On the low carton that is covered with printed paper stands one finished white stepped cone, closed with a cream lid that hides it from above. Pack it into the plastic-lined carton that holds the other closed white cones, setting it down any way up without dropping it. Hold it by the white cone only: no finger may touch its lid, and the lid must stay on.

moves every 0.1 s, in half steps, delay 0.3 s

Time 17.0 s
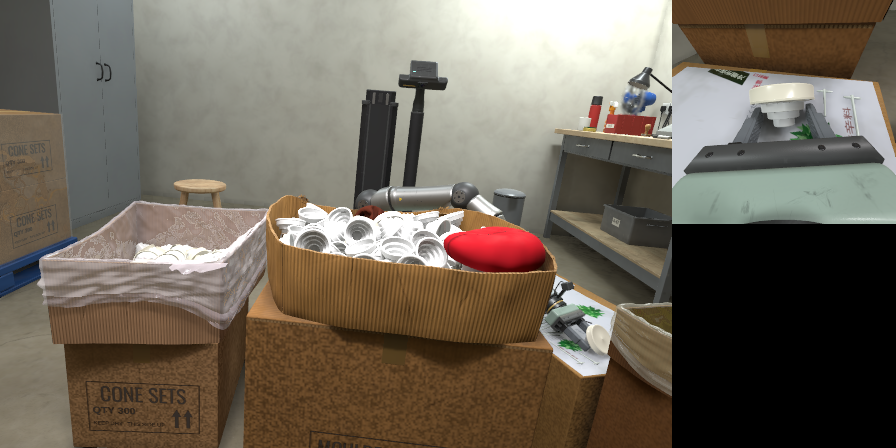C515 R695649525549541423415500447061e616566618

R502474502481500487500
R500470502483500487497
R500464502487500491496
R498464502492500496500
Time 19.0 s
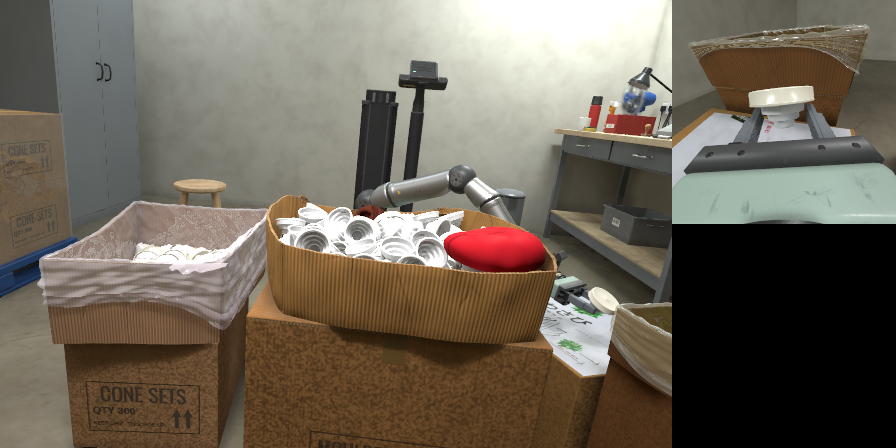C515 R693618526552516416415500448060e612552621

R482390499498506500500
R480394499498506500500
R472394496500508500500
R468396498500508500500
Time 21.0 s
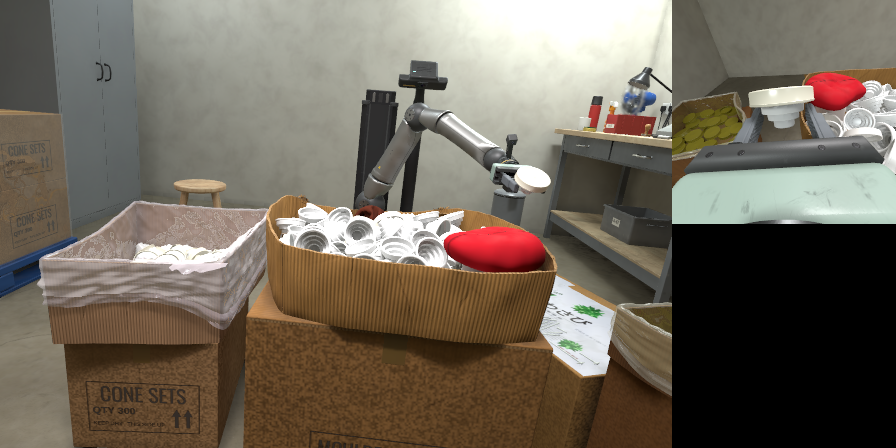C515 R623541520501518402400500499060e575504649

R386498495502524500500
R388498495502522500500
R384496497502522500500
R386496497502524500500
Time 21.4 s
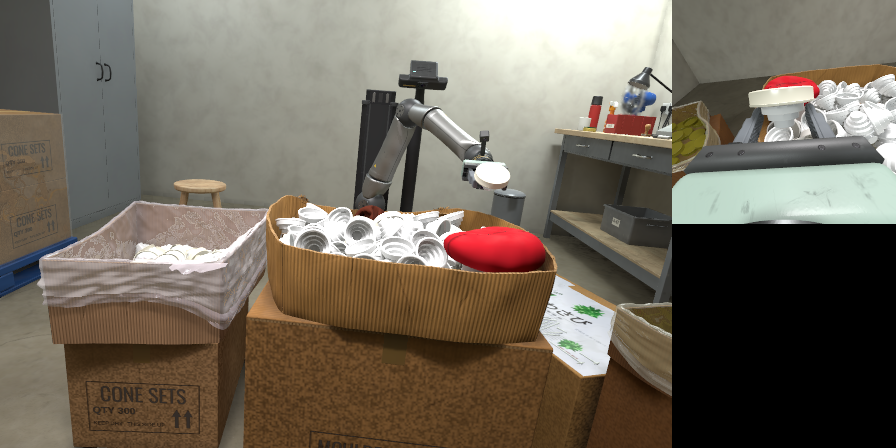C515 R597540519484519403401500517060e567501651

R386496499502524498500
R386498499502524498500
R386498501502522500500
R387500505502522500500e490498501
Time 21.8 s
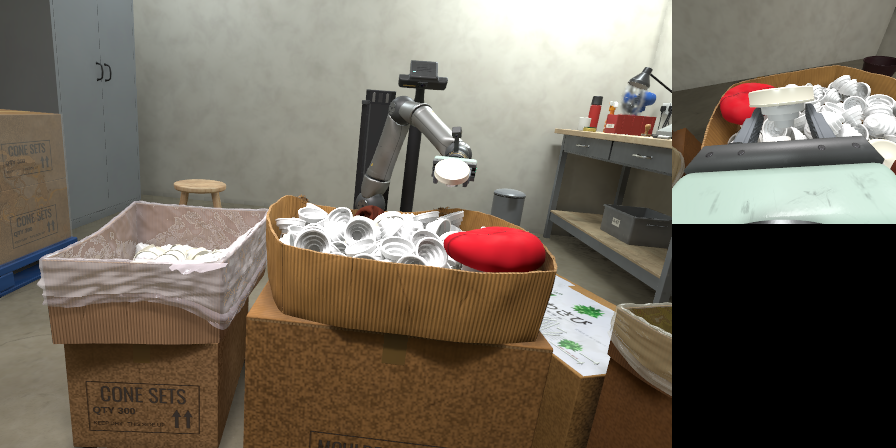C515 R572539518467521408406500533060e561499652

R383498509502524498500
R389498509502522498500
R385500513502522498500
R389502517502522500500
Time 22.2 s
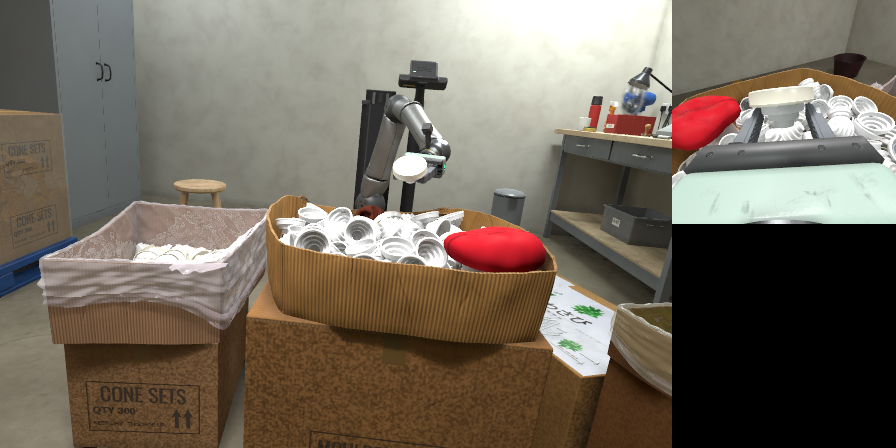C515 R546539519452522415413500549060e557498653

R389500521502522500500
R389502521502522498500
R388502523502522498500
R390502525502522498500
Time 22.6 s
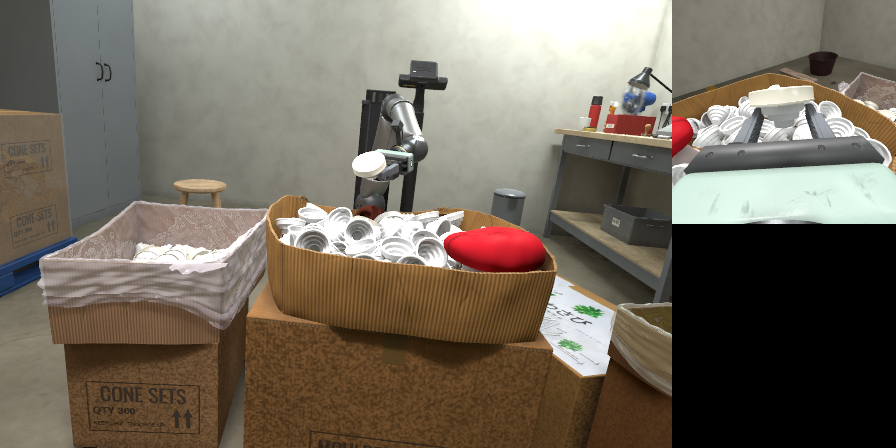C515 R521539522439524425423500563060e553498653

R392502529502522498500
R394504530502520498500
R402504528500518498500
R408502528500518498500
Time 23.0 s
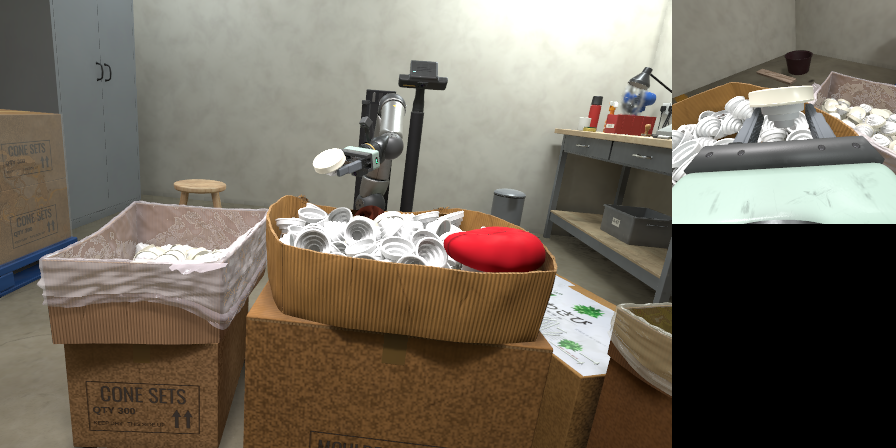C515 R497540528427526436434500575060e551498651

R420502525502516500500e503504482
R430504524502514500500
R443504519500512498500
R447500519500510498500
